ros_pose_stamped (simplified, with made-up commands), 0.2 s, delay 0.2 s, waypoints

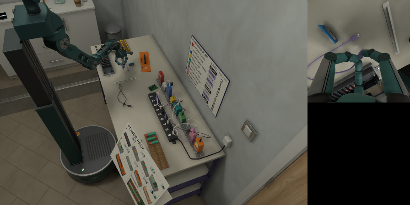R 474 296 51, 0 -17 -98, -87 -49 9, 7, tips 0 -7 136, 16 9 152, -8 5 136. Base. Camera 221 -1145 1298, 22 60 -77, 94 -34 1
pose: {position: {x: 0.4745, y: 0.2961, z: 0.0510}, orientation: {x: 0.863, y: -0.498, z: 0.043, w: 0.077}}
gripper: {position: 0.0066}
thumb: {thumb_x: 0.0000, thumb_y: -0.0074, thumb_z: 0.1358}
index: {index_x: 0.0156, index_y: 0.0090, index_z: 0.1525}
middle: {middle_x: -0.0082, middle_y: 0.0047, middle_z: 0.1364}
base: {forward: 0.0000, left: 0.0000, turn_left: 0.000}

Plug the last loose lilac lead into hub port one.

pose: {position: {x: 0.4721, y: 0.3111, z: 0.0724}, orientation: {x: 0.861, y: -0.502, z: 0.040, w: 0.076}}
gripper: {position: 0.0000}
thumb: {thumb_x: 0.0000, thumb_y: 0.0034, thumb_z: 0.1271}
index: {index_x: 0.0133, index_y: 0.0078, index_z: 0.1524}
middle: {middle_x: 0.0067, middle_y: -0.0032, middle_z: 0.1227}
